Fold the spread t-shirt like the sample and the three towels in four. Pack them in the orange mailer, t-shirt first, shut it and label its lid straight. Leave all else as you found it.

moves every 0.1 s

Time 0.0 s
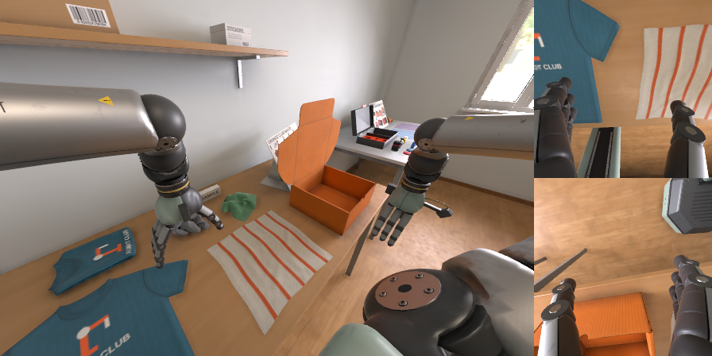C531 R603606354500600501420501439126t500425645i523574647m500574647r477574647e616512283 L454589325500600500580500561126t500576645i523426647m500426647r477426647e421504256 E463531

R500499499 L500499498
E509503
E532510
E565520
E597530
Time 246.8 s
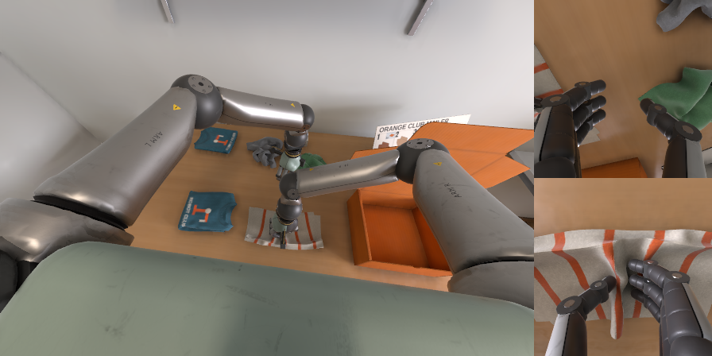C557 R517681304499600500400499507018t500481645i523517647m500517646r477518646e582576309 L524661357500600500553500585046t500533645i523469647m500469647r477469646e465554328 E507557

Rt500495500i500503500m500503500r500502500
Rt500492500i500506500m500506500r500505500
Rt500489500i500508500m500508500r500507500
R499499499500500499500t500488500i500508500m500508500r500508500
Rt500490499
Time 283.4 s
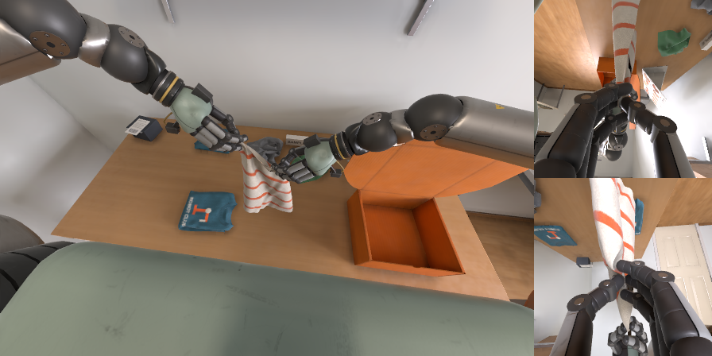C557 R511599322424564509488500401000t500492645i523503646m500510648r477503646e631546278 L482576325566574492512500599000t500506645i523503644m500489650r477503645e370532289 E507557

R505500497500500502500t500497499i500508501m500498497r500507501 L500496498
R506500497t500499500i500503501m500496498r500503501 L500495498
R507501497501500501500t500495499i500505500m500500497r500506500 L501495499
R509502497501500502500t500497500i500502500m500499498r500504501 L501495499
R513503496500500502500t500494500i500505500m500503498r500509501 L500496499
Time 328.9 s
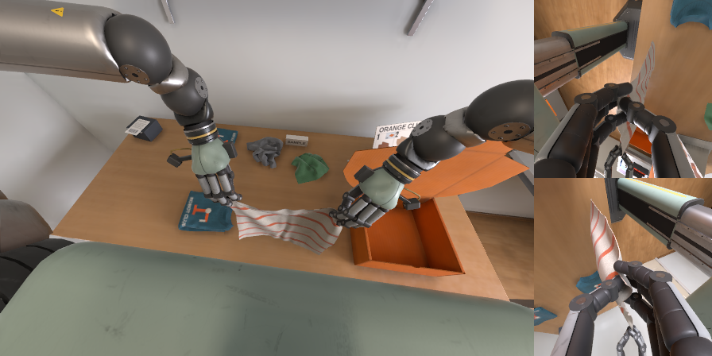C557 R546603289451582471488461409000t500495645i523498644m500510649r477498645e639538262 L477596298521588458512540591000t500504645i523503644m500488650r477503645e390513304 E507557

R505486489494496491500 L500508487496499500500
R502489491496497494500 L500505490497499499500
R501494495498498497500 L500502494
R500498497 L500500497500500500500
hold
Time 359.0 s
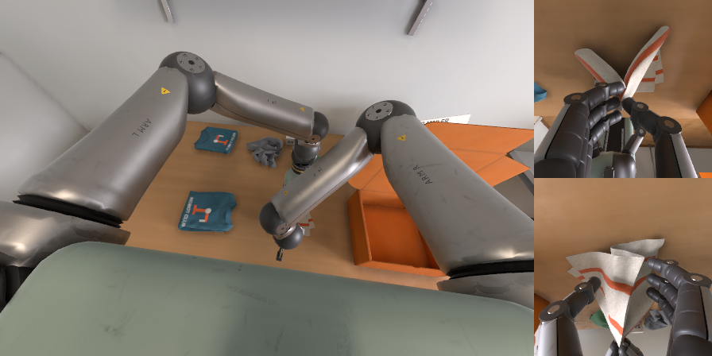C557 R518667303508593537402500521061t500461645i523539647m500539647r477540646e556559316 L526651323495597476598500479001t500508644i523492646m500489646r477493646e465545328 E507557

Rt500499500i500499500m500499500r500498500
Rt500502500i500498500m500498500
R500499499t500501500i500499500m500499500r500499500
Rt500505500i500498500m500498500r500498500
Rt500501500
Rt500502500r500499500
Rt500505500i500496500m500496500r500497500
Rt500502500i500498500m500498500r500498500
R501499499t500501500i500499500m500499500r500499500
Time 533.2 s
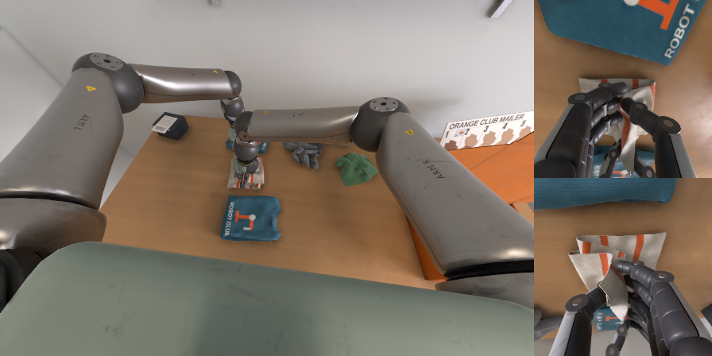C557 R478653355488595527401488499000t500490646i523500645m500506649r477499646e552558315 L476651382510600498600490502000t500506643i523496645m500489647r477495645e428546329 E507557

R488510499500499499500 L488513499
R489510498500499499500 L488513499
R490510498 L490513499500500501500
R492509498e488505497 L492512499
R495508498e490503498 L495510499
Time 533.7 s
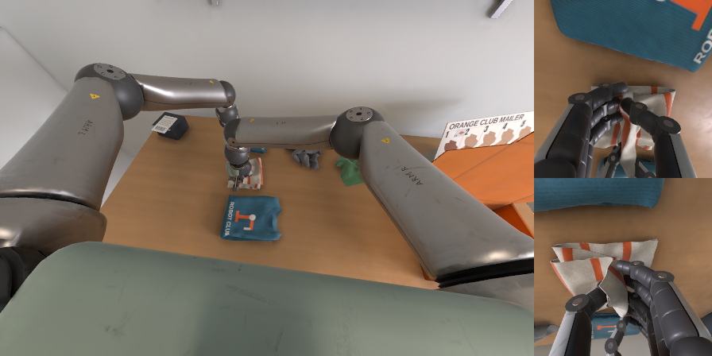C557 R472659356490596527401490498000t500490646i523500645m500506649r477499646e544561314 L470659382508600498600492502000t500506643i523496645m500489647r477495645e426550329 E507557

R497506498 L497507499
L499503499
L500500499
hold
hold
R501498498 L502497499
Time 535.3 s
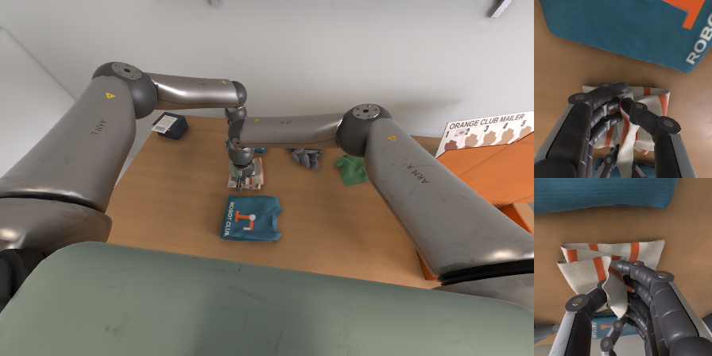C557 R476658355490596527401490498000t500490646i523500645m500506649r477499646e547560314 L475658382501600500600499502000t500506643i523496645m500489648r477495645e433550330 E507557

R506502498 L506502499500500501500
L503501499500500501500
hold
hold
R504496498 L504495499
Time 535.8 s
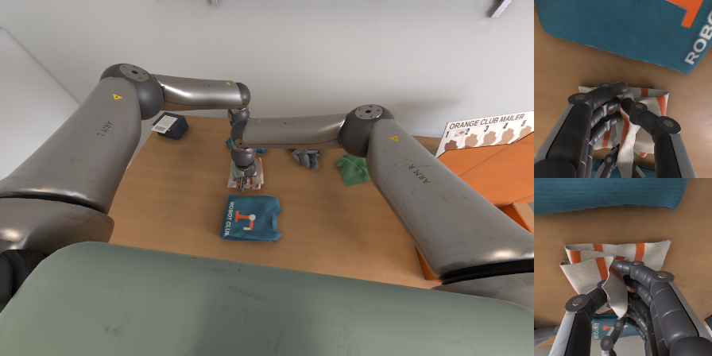C557 R477659355490596527401490498000t500490646i523500645m500506649r477499646e548560314 L476659382500600500600500502000t500506643i523496645m500489648r477495645e435550330 E507557

R507493498 L507492499
R511490498500500501500 L511489499
R513489498 L513487499
R516488498 L515486499
R517488498500500501500 L517486499
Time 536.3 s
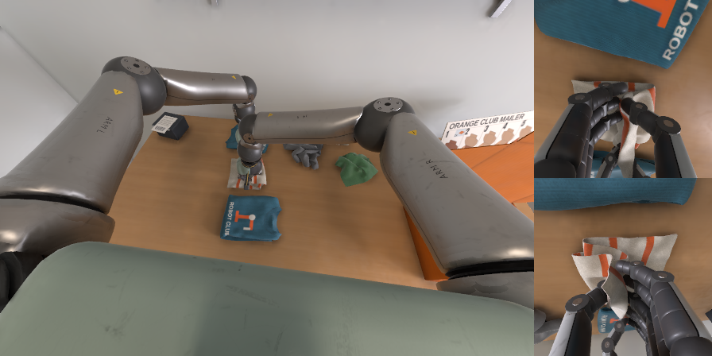C557 R482654355489596527401489498000t500490646i523500645m500506649r477499646e555557315 L481654382500600500600500502000t500506643i523496645m500489648r477495645e438548331 E507557

R518488498 L519486498500500499500
R519489498500500501500 L520487498
R519490498 L519488498500500499500
R520491498500500501500e522493499 L520489498500500498500
R521493498e523494498 L521491498500500498500
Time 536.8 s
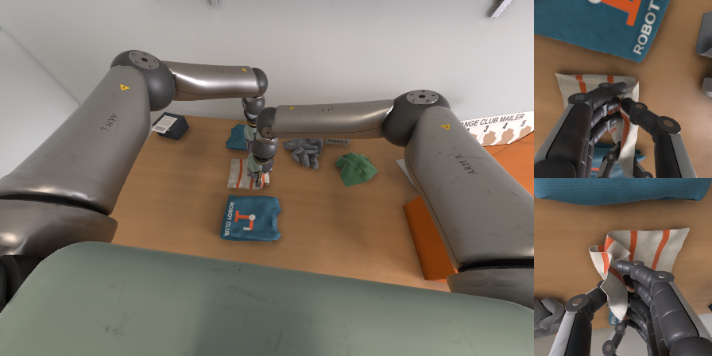C557 R492649355487595527401487498000t500490646i523500645m500506649r477499646e567554315 L491648382502600499600498502000t500506643i523496645m500489647r477494645e443545331 E507557

R521496498500500501500e521495498 L521494497500500498500
R520499498e519498497 L522497497
R520500498 L520499498500500499500
R519500499 L519499499
R518504497 L516504496500500499500
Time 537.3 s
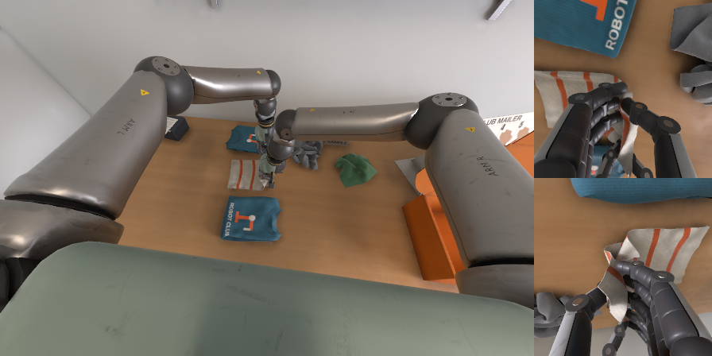C557 R504650354486595527401486498000t500490646i523500645m500506649r477499646e577554314 L502649381504600499600496502000t500506643i523496645m500489647r477494645e452547330 E507557

R514501498 L513502498
R509501498 L509501498
R501500499 L501500499
R493499499 L493499499
R486499499 L486500499500500499500
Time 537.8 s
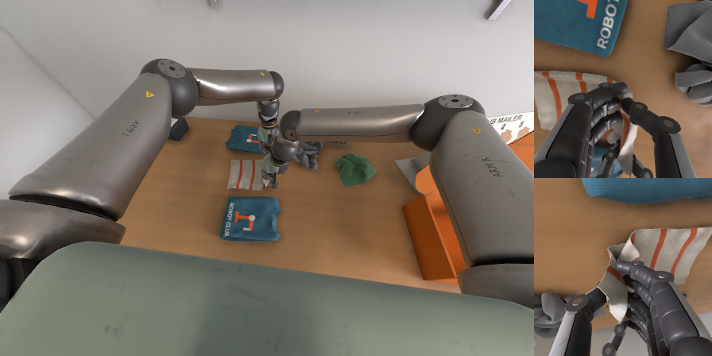C557 R505651354486595527401486498000t500490646i523500645m500506649r477499646e580555313 L504650381505600499600495502000t500506643i523496645m500489647r477494645e453548330 E507557

R483499499 L483500500
R481499499 L481500500500500499500
R482499499 L480501500500500499500
R481500498 L480502500500500499500
R481502499501500499500 L480503499500500499500
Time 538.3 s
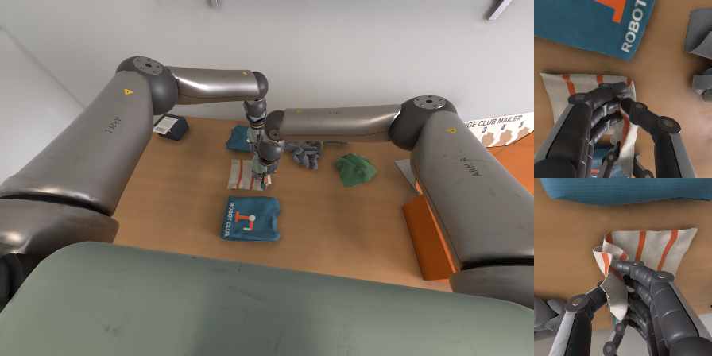C557 R495651354486595527401486498000t500490646i523500645m500506649r477499646e571556315 L494651381507600499600493502000t500506643i523496645m500489647r477494645e444548331 E507557

R481504499 L481505499
R481505498500500499500e478502502 L481507499500500499500
R482506498 L481507499
R482506499500500499500 L482507500
R482507499 L483508500
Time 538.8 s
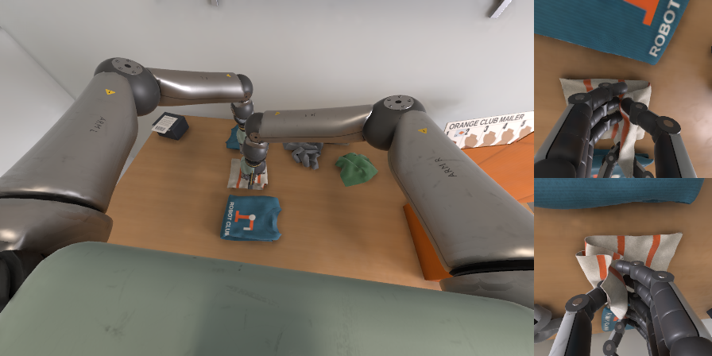C557 R484654355488596527401488498000t500490646i523500645m500506649r477499646e559556316 L484654382508600499600492502000t500506643i523496645m500489647r477494645e435548330 E507557

R483508498500500499500 L483510499
R483508498 L483509499
R483508498 L484509499
R485508498 L485509500
R487507499 L487508500
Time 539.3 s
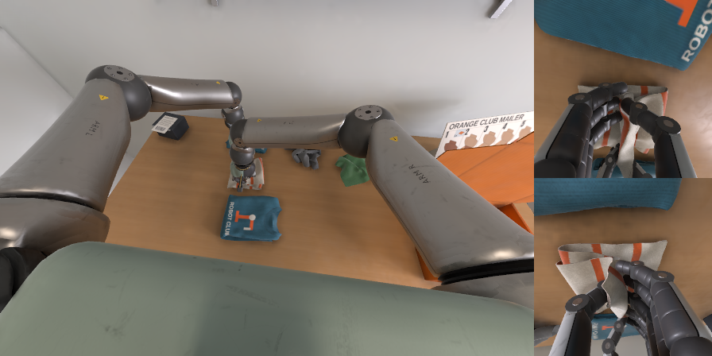C557 R476658355489596527401489498000t500490646i523500645m500506649r477499646e548561314 L475659382508600499600492501000t500506643i523496645m500489647r477494645e429551330 E507557

R490505499 L490506499
R494503498 L493504499
R497501498
R500499498
hold
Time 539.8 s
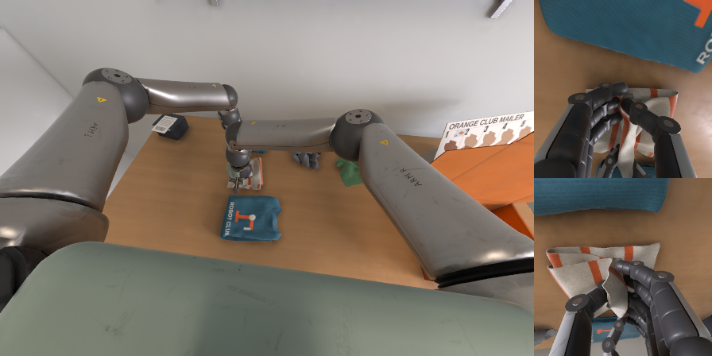C557 R473660355489596527401489498000t500490646i523500645m500506649r477499646e545562314 L472661382508600499600492502000t500506643i523496645m500489648r477494645e427552329 E507557

hold
R501499498 L500499499
R500500498501500501500 L500499499501500501500
R500500498501500503500t500508496i500502500m500493496r500500499 L500500499501500503500t500497499i500498500m500506498r500501500
R500500498500500504500t500505498i500504501m500496497r500504500 L500500500501500504500t500502501i500496501m500504499r500498501
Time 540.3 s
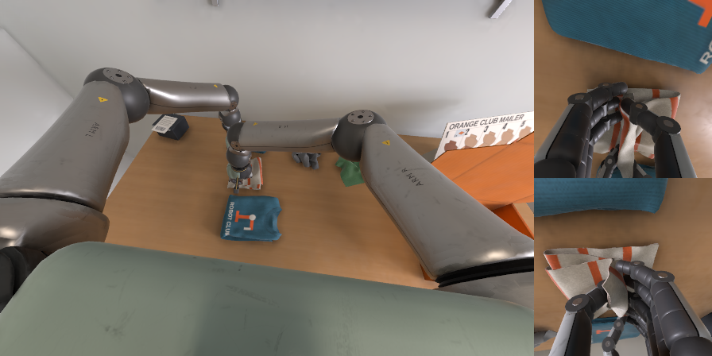C557 R472660355487595527401487498000t500490645i523501645m500507649r477500647e546563314 L472661382506600499600494501000t500506643i523496645m500489648r477494645e428552329 E507557

R500499498501500505500t500499499i500509502m500502498r500510500 L500499500501500505500t500508502i500490502m500498499r500492501
R498499498501500505500t500501500i500505502m500499498r500506500 L499499499501500505500t500505502i500495502m500501499r500496501
R498500499501500504500t500498500i500506501m500502498r500508500 L498499498501500506500t500508501i500494501m500497499r500494501
R497500499501500504500t500499500i500503500m500500498r500503500 L497498498501500507500t500503500i500498500m500499500r500498500
R497499498500500503500t500495499i500505500m500504498r500505500 L497497498501500509500t500505500i500495500m500496500r500496500
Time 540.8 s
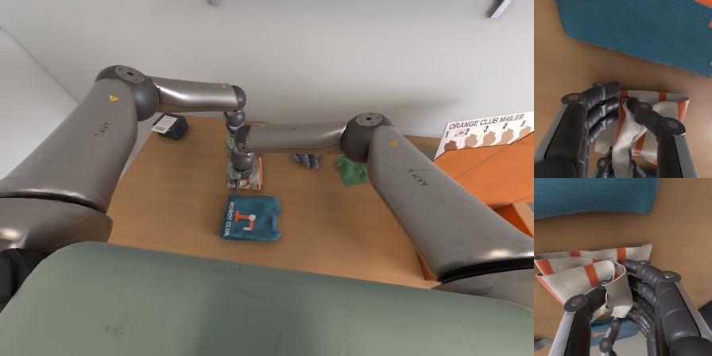C557 R470661355479594528402479498002t500489645i523508646m500509646r477509646e550564314 L469661382494600501600505502008t500514645i523488647m500488646r477488647e433551330 E507557

R497499499500500502500t500498500i500502500m500501500r500501500 L498497498501500511500t500501500i500499500m500499500r500499500
R496499499500500502500t500496500i500504500m500504501r500504500 L497497498501500511500t500504500i500496500m500496500r500496500
R495499499500500502500t500498500r500502500 L496497498501500511500t500502500i500499500m500498500r500498500
R494498499501500502500t500495500i500506500m500505500r500505500 L494498498501500509500t500505500i500495500m500495500r500495500
R494498499501500502500t500499500i500502500m500502500r500502500e497499500 L494499498501500506500t500501500i500499500m500498500r500499500
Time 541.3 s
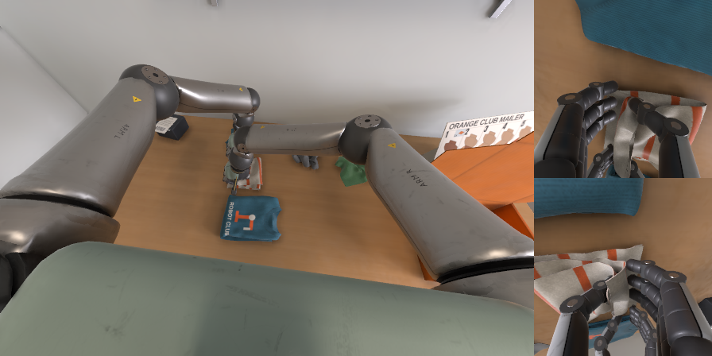C557 R467661355476593529403476498011t500485645i523514646m500514646r477514646e550565314 L466660382476597503597524502017t500518645i523484647m500484647r477483647e443551331 E507557

R493499499500500502500t500496500i500504500m500504500r500504500 L492499499501499504500t500504500i500496500m500496500r500496500
R492499499500500502500t500498500i500501500m500502500r500502500 L491498499501500503500t500502500i500499500m500499500r500499500
R491499498500500503500t500495500i500505500m500505500r500505500 L490498499t500505500i500495500m500496500r500495500
R492498499501500503500t500498500i500502500m500501500r500501500 L490499498500500502500t500501500i500499500m500499500r500499500
R492498499t500496500i500504500m500504500r500504500 L491499498500500502500t500504500i500496500m500496500r500496500
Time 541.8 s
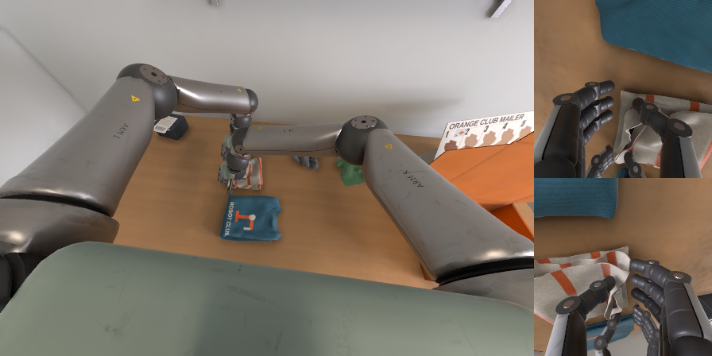C557 R462660355472592529404472498019t500481645i523518646m500518646r477517646e549566314 L461660382472596503596528502024t500521645i523480647m500480647r477480647e442551331 E507557

R492499499500500501500t500493500i500506500m500506500r500506500 L491499499500500502500t500505500i500495500m500494500r500495500
R492499499500500502500t500492500i500507500m500507500r500508500 L490499499500500502500t500505500
R491499499t500499500i500501500m500501500r500501500 L489499498t500501500i500499500m500499500r500499500
R491499499t500498500i500502500m500502500r500502500 L490499498500500501500t500503500i500498500m500498500r500498500
R491499498500500501500t500498500i500503500m500503500r500502500 L490499499501500502500t500502500m500499500
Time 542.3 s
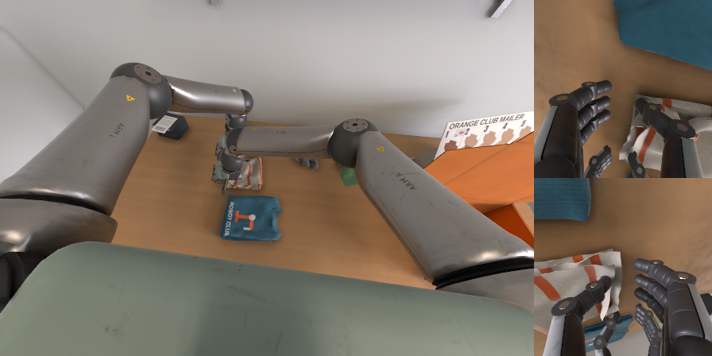C557 R457660355471591529405470498029t500476645i523523646m500523646r477523646e545567313 L455660382469595504595530502033t500526645i523476647m500476647r477476647e440550331 E507557

R493499499501500502500t500497500i500503500 L491499499
R494499499501500502500t500499500i500501500m500501500r500501500 L492498499
R495498498t500498500i500501500m500501500r500502500 L493497499500500501500i500499500m500499500r500499500
R495496499r500501500 L494496499
R496493499 L496494499
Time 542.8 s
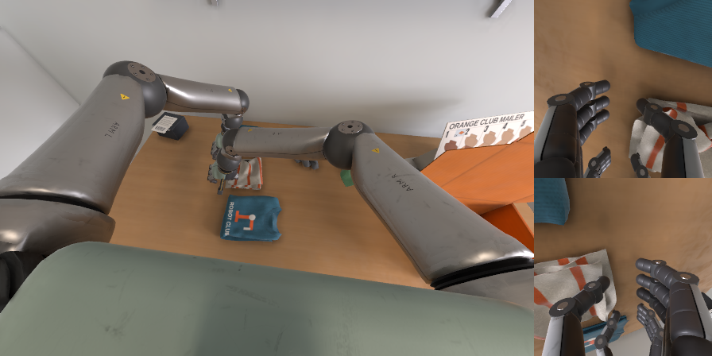C557 R453660355469590530405468497035t500473645i523525647m500525647r477526647e542567312 L451659382468595504595532502036t500527645i523474647m500474647r477474647e437549331 E507557

R497491499i500501500m500501500r500501500 L496491498t500501500
R498488499t500499500 L497488498
R499485498t500499500i500502500m500502500r500502500 L496485498500500499500i500499500m500499500r500499500
R506475492t500498500i500502500m500502500r500502500e508483505 L493476496499500494500t500502500i500498500m500498500r500498500
R515465487500500499500r500501500 L489468493499500489500t500501500m500499500r500499500
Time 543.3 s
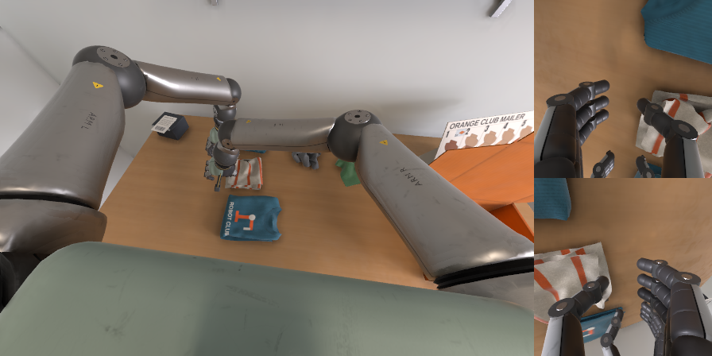C557 R454649353469590530405468497038t500471645i523527647m500527647r477527647e543562313 L448650381474596503596526502038t500529645i523473647m500473647r477473647e430543329 E507557

R522464485500499498500t500497500i500503500m500503500r500503500 L486467491499499488500t500503500i500497500m500497500r500497500
R525468485499499498500t500498500i500501500m500501500r500501500 L487470491498499489500t500501500i500499500m500499500r500499500
R530472486498498498500t500497500i500503500m500503500r500503500 L488474492498498492500t500503500i500497500m500497500r500497500
R533475486498497498500t500499500i500501500m500501500r500501500 L490477494499497494500t500501500i500499500m500499500r500499500
R537477486498497498500t500497500i500503500m500503500r500503500 L489479494499497494500t500504500i500497500m500497500r500497500
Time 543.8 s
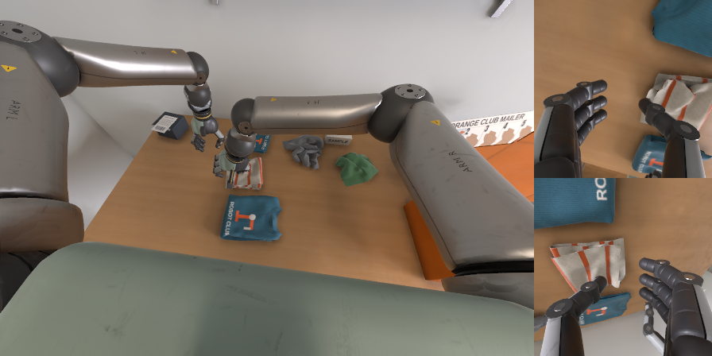C557 R469634345471592527404471494044t500469645i523530647m500530647r477530647e559552316 L441636378490599501599510505043t500531645i523470647m500470647r477471647e410533323 E507557

R539480486498497497500t500499500i500501500m500501500r500501500 L489480494500498494500t500501500i500499500m500499500r500499500
R538483486t500497500i500503500m500503500r500503500e533485497 L490483495500498494500t500503500i500497500m500497500r500497500
R536487487499498498500t500499500i500501500m500501500r500501500 L491488495499498495500t500501500i500499500m500499500r500499500
R531492491499498498500t500498500i500502500m500502500r500502500 L494492497499498496500t500503500i500498500m500498500r500498500
R523496494t500498500 L497496498t500502500
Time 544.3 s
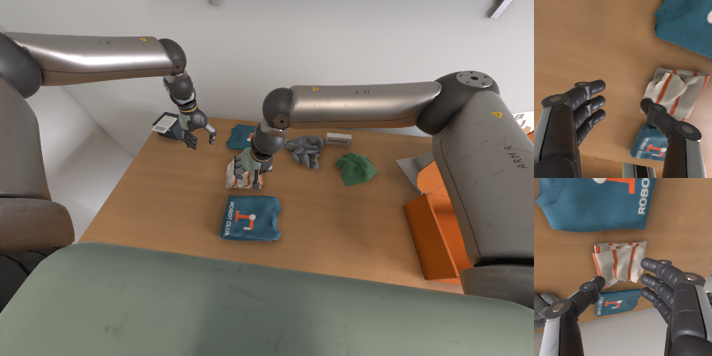C557 R488627340473593524404474491048t500467645i523532647m500532647r477532647e577546314 L436630377499600500600501509048t500533645i523468647m500468647r477468647e400531318 E507557

R512497497 L498498499500500499500
R504498498 Lm500499500r500499500
hold
hold
L501498498
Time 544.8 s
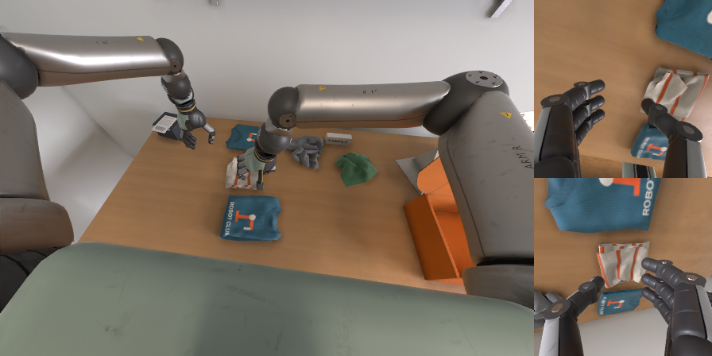C557 R489627339473593524404475491050t500466645i523533647m500533647r477533647e580545314 L436629376500600500600500508049t500534645i523468647m500467647r477467647e399531317 E507557

hold
R502500499
R502500499
hold
hold
R506498497500498499500 L506501498500501499500
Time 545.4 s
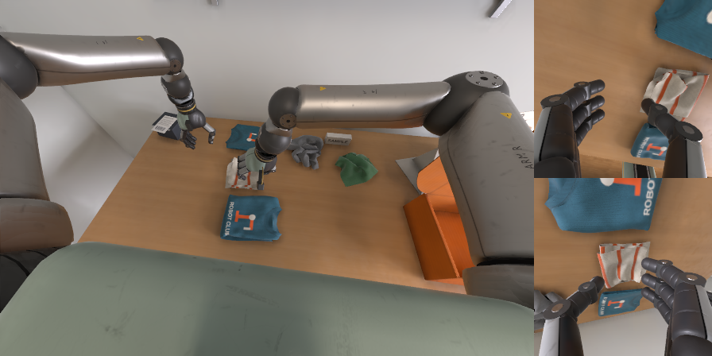C557 R490627339473593524404475491050t500465645i523533647m500533647r477533647e580545314 L436629376500600500600500508049t500534645i523468647m500467647r477467647e399531317 E507557

R511498495500497499500 L513503498500503498500
R516498493500496499500 L519505497500505497500
R519498492499495499500 L523506496500506497500t500499500i500501500m500501500r500501500
R522497491499494498500 L527508496501507496500
R523496489499494498500 L529509496501507495500
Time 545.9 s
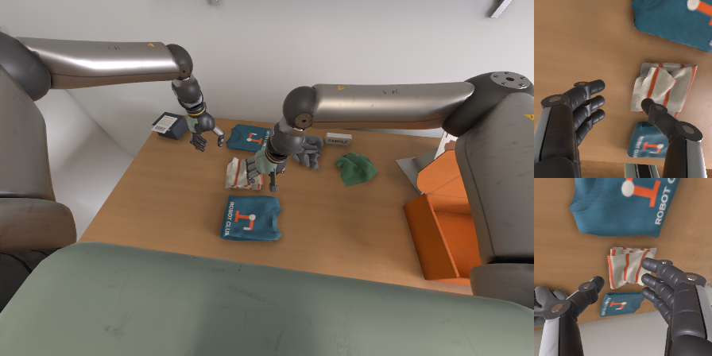C557 R498626336474594521404477483050t500465645i523533647m500533647r477533647e587544311 L446633375506600500600494499049t500534645i523468647m500468647r477468647e401533319 E507557

R524497488499493498500 L528510495500508495500t500499500m500501500r500501500e511505507
R524497488500493498500 L529510495500508495500t500499500i500501500m500502500r500501500
R524497489500493498500 L529510495500508495500t500496499i500503499r500502499
R524497489499493498500 L529511495500508495500t500498500i500501500r500501500
R524496489499493497500e519492490 L529511495501507494500t500499500r500501500
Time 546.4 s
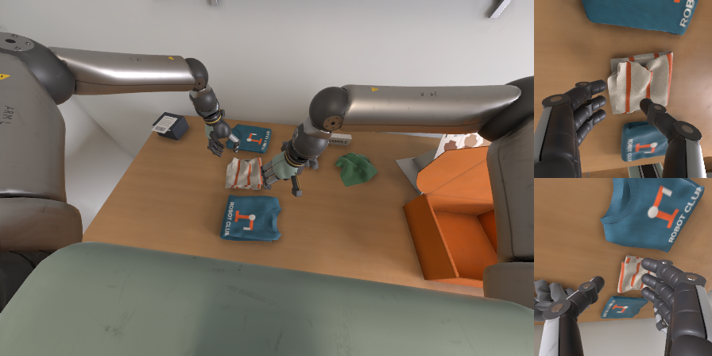C557 R511625330475595517406480471050t500465645i523533647m500533647r477533647e599543306 L462639373515599498598485484045t500532645i523470647m500469647r477469646e406537322 E507557

R524496488499492497500 L530511493501508494500i500501500
R523496488499491497500 L532510492502508495500i500501500r500501500
R523496488499491496500 L533511491502508495500r500501500
R523495488499491496500 L533512491502508495500t500499500m500501500
R523496488499491496500 L531513492502508495500t500499500
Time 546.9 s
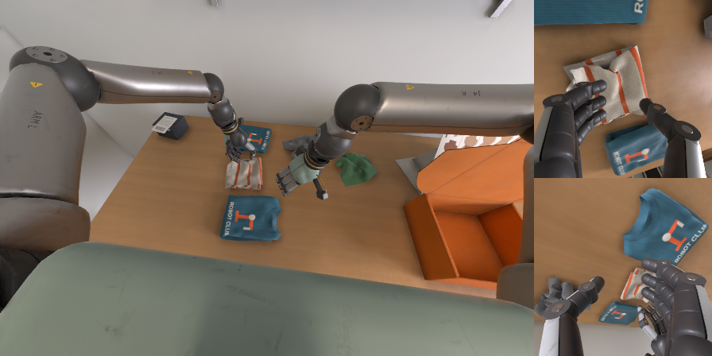C557 R523623324478597512411486456050t500465645i523533647m500533647r477533647e608539300 L479646370524597497592476469045t500532645i523470647m500470647r477470647e412542325 E507557

R523497487499491496500e512487489 L525514495502508495500
R522497487499491496500e510482489 L518516496501508495500
R518497488497491496500e508487492 L510517498501505496500
R516499489496491496500e505494495 L505519500501502498500
R512500492497493497500 L501518502
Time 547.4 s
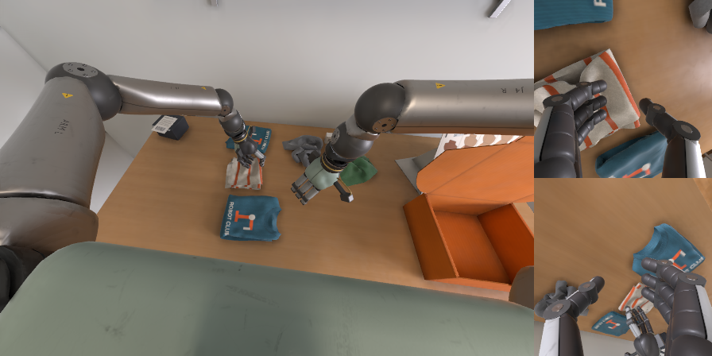C557 R533622318483598506418489443050t500465645i523533647m500533647r477533647e613533295 L488654368530595496586471459043t500531645i523470647m500470647r477470647e416549327 E507557

R509499494498495497500 L499514502
R505499496 L495508502
L491504503
L488502504
L487501504
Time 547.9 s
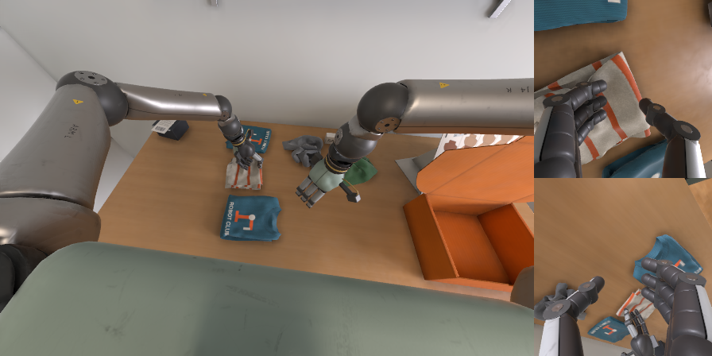C557 R537622316486599502422490438050t500465645i523533647m500533647r477533647e614532295 L485660371531595496586471459043t500531645i523470647m500470647r477470647e416552327 E507557

L488500504
L488499504
L488499505
L487500505
L488500504
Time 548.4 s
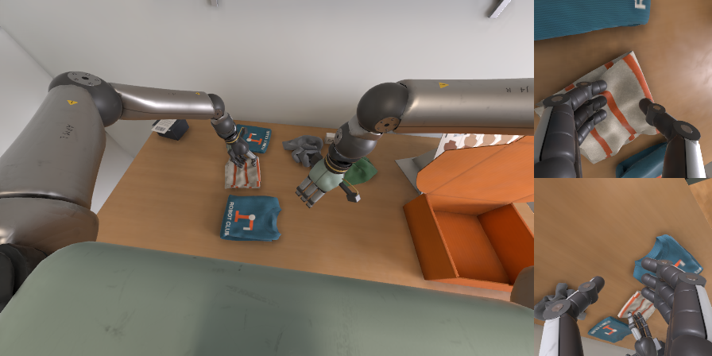C557 R537622316486599502422490439050t500465645i523533647m500533647r477533647e614532295 L478661374531595496586471459043t500531645i523470647m500470647r477471647e414552326 E507557

L488499504
L488499505
L488499505
L488499504
L487499504
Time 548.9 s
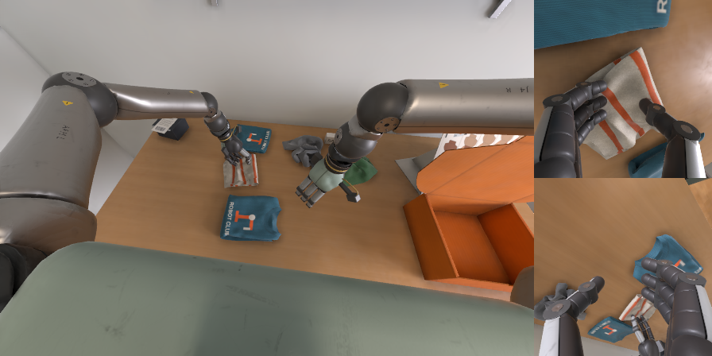C557 R537622316486599502422490439050t500465645i523533647m500533647r477533647e614532295 L472661376531595496586471459043t500531645i523470647m500470647r477471647e412552325 E507557

L487499505
L488499505
L488499505
L488499505
L489499504
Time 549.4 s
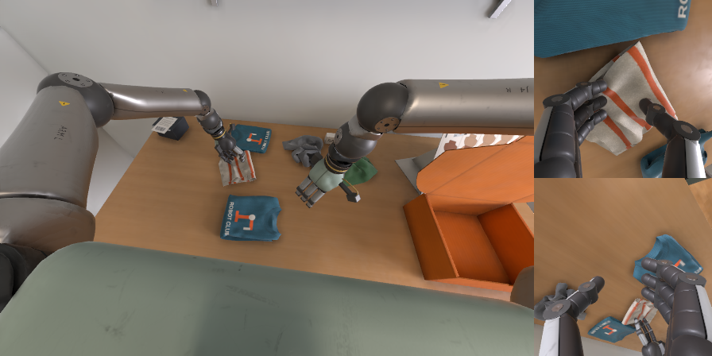C557 R537622316486599502422490439050t500465645i523533647m500533647r477533647e614532295 L466661380531595496586471459043t500531645i523470647m500470647r477471647e410551325 E507557

L489498503
L490495503
L491492502
L492489501
L492487500t500501500
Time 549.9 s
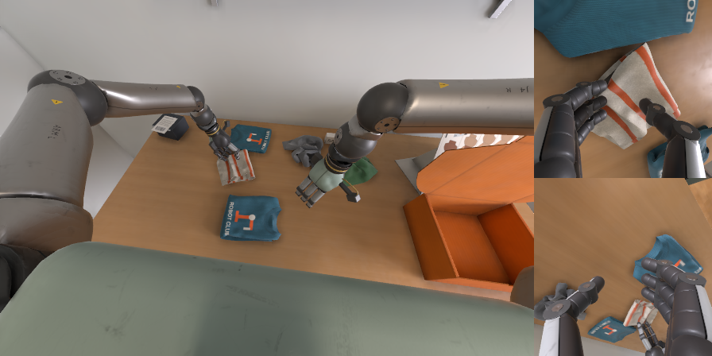C557 R537622316486599502422490439050t500465645i523533647m500533647r477533647e614532295 L460659382531595497586471459043t500531645i523470647m500471647r477471647e408550324 E507557

L490481497499496504500
L489475493498491507500i500499500m500499500r500499500
R501499498 L491472489498489508500t500501500
L495473486498489508500t500501500i500498500m500498500r500498500
L498473484498488507500t500502500r500498500
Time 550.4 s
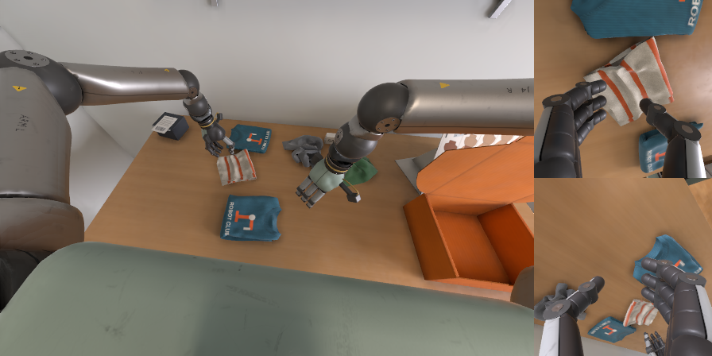C557 R537622316486599502422490439050t500465645i523533647m500533647r477533647e614532295 L455646378520598498594480473045t500532645i523470647m500470647r477470647e404541322 E507557

L500473483498487506500
L502475483499488505500t500502500i500498500m500498500r500498500
L504478484499490505500
L505483486498492504500
L504488489499494502500t500501500e504491500
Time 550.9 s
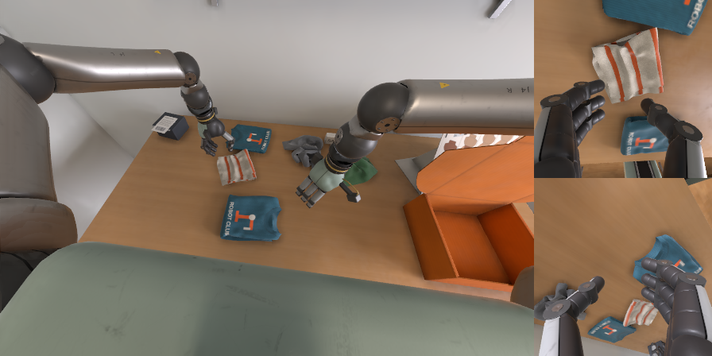C557 R537622316486599502422490439050t500465645i523533647m500533647r477533647e614533295 L455634371512599499599488492048t500534645i523468647m500468647r477468646e401534319 E507557

L503493494499497501500e504494501
hold
L500499499500500500500
hold
hold
